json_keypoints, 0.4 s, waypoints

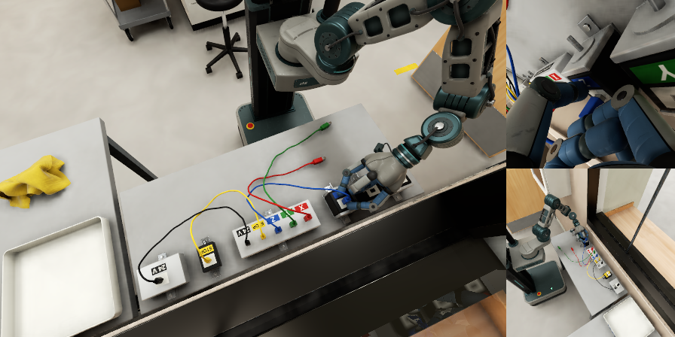R 586 -41 78, 19 -70 -68, 98 20 7, 23, tips 0 -17 159, -17 0 122, 0 25 158, 23 0 93. Base. Camera 692 -316 717, -38 7 -92, 27 96 -4
{"arm": {"points": [563.5, 43.4, 160.3, 565.4, -45.4, 76.9, 607.0, -36.9, 79.7], "thumb": [0.0, -16.7, 158.9], "index": [-17.1, 0.0, 121.6], "middle": [0.0, 24.9, 157.6], "ring": [22.6, 0.0, 93.4]}, "base": [0.0, 0.0, 0.000]}

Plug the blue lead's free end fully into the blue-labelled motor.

{"arm": {"points": [580.5, 43.8, 164.0, 569.8, -43.8, 78.0, 624.8, -34.9, 80.2], "thumb": [0.0, -34.5, 153.7], "index": [-24.2, 0.0, 106.7], "middle": [0.0, 22.9, 156.6], "ring": [23.5, 0.0, 98.1]}}
